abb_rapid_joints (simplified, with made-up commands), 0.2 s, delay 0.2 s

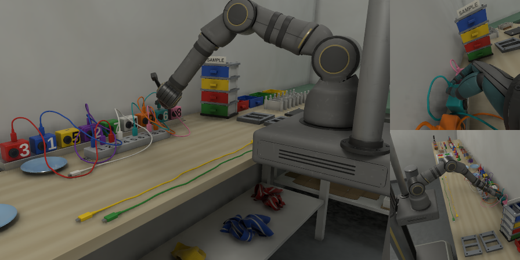R joints -10 60 5 81 75 -58 37, 676 -12 91, 92 -9 -38, -11 -99 -5, 3, tips 13 28 104, 13 48 105, 6 38 53. Torso joints 534. Base. Camera -209 860 326, 61 -74 -26, -77 -64 0
MoveAbsJ [-10.2,60.2,5.0,81.1,74.7,-58.2,37.1], v10, fine, tool0;
g_MoveTo 2.7;
Set_thumb [13.0,27.9,104.1];
Set_index [13.4,48.2,105.1];
Set_middle [5.8,38.2,52.6];
Set_torso [534.4];
Set_base [0.0,0.0,0.0];

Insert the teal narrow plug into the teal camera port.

MoveAbsJ [-10.3,60.9,4.9,80.6,74.8,-58.4,36.7], v20, fine, tool0;
g_MoveTo 0.0;
Set_thumb [13.9,39.9,100.1];
Set_index [15.3,36.6,100.5];
Set_middle [5.8,38.2,52.5];
Set_base [-0.1,0.0,0.0];
